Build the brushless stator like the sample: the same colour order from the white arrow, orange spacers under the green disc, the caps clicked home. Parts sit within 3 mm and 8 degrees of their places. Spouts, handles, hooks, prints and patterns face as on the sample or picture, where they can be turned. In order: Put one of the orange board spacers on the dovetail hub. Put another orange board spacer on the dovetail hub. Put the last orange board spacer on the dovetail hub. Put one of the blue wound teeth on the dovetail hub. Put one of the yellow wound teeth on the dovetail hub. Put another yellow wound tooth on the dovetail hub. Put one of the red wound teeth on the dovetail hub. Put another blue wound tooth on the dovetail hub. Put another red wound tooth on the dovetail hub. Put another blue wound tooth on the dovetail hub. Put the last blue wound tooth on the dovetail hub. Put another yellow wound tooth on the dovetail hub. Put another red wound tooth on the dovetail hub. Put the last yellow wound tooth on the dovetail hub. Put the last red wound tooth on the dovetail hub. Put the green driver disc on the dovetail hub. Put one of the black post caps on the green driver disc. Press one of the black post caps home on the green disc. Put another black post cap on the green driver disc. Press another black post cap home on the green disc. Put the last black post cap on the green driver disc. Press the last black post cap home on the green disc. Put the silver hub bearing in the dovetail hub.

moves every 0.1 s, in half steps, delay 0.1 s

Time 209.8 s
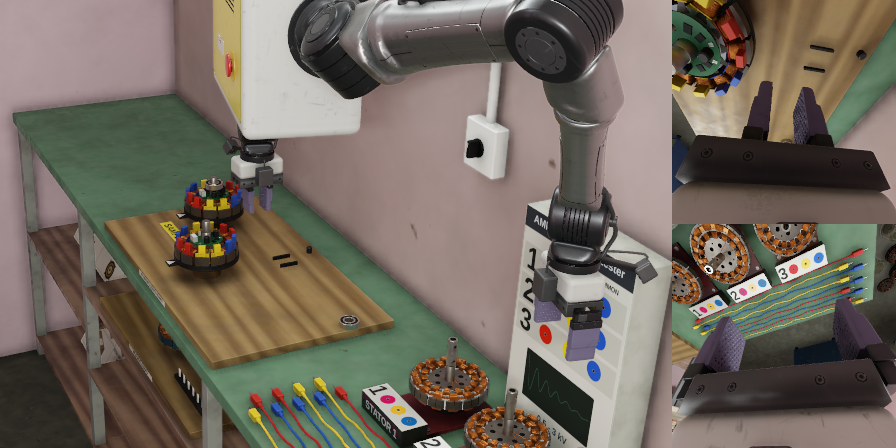C524 R585692583500600500524500403094e564574549 L473738785500600499590500545025e461622823

L572568555
L570568553
L566568551
L554558542502502500500e542546490
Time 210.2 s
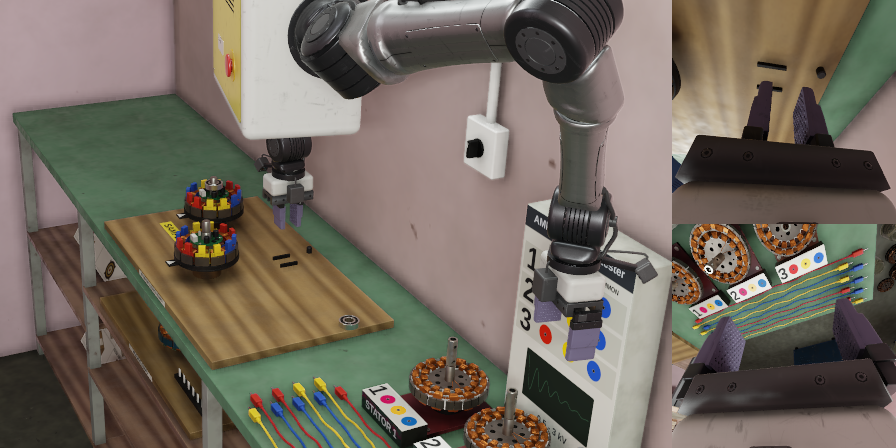C524 R585692583500600500524500403094e564574549 L489753796500600499590500544025e467634821

L537542529
L519522515
L504510506
hold
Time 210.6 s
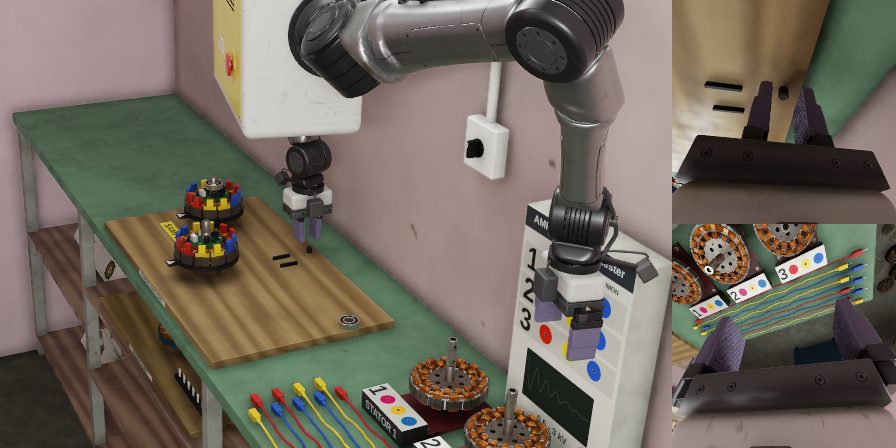C524 R585692583500600500524500403094e565574549 L496761801500600500590500543025e472639819

hold
hold
L500508500
L500516500
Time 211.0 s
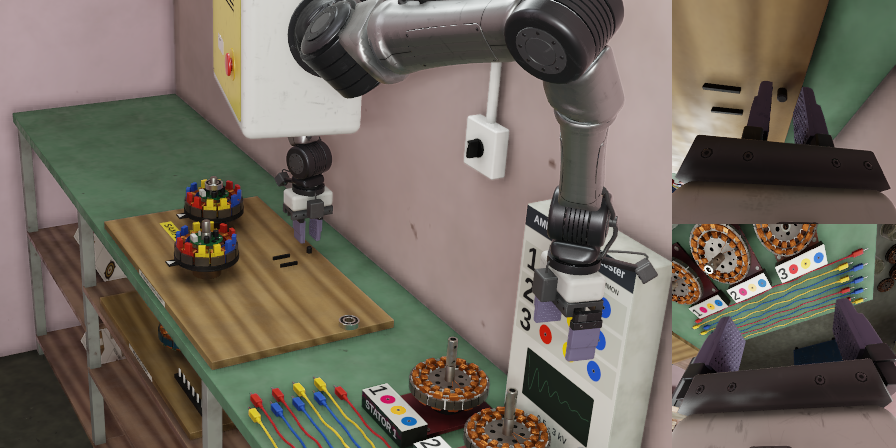C524 R585692583500600500524500403094e565574549 L496762802500600500590500543025e472639819

L500522498
L500520498
L500512500
hold
